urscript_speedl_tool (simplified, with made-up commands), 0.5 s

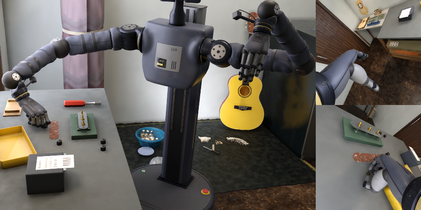R -447 744 1397, 0 100 0, 92 0 -40, 9, tips 17 30 106, 18 64 108, 7 43 74, -10 40 66, -21 39 60. L 326 394 1217, 0 100 0, 45 0 89, 96, tips 15 12 123, 21 -106 124, 4 -106 125, -13 -107 122, -28 -104 102. Camera 740, 2 40 92, 100 -6 0

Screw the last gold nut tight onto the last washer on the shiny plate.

right: speedl(in_tool([0.000, 0.000, 0.000, 0.00, 0.00, 0.00]), a=5)
right: rq_move(255)
right: set_thumb([0.000, 0.010, 0.000])
right: set_index([0.002, -0.016, -0.001])
right: set_middle([0.000, 0.000, 0.000])
right: set_ring([0.000, 0.000, 0.000])
right: set_little([0.000, 0.000, 0.000])
left: speedl(in_tool([0.000, 0.000, 0.000, 0.00, 0.00, 0.00]), a=5)
left: rq_move(0)
left: set_thumb([0.000, 0.000, 0.000])
left: set_index([0.000, 0.000, 0.000])
left: set_middle([0.000, 0.000, 0.000])
left: set_ring([0.000, 0.000, 0.000])
left: set_little([0.000, 0.000, 0.000])
